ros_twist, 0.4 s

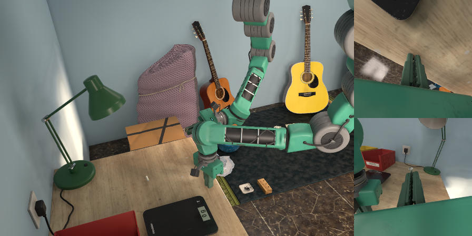R 357 -144 1054, 100 3 1, 2 -93 38, 3. L 341 -6 879, 0 0 -100, 20 -98 0, 4. Base. Camera 757 773 1721, -32 -79 -52, -90 43 -9

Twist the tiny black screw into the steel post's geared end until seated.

right_twist: {linear: {x: 0.000, y: 0.000, z: 0.000}, angular: {x: 0.00, y: 0.00, z: 0.00}}
right_gripper: {position: 0.000}
left_twist: {linear: {x: 0.001, y: -0.013, z: 0.165}, angular: {x: -0.04, y: 0.00, z: 0.00}}
left_gripper: {position: 0.000}
cmd_vel: {linear: {x: 0.000, y: 0.000}, angular: {z: 0.000}}
